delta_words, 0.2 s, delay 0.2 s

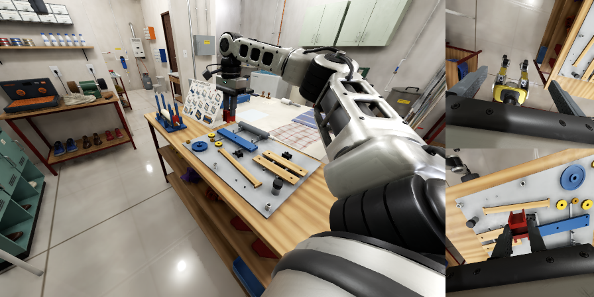R 26 203 549, 0 100 0, -60 0 80, 27. L -245 -42 180, 0 100 0, 77 0 64, 110. Base. Head -40 34. Camera 490, 0 56 83, 100 0 0

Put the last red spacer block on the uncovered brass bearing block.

R right 0 tipaway 0 close 2 L right 0 B517500500
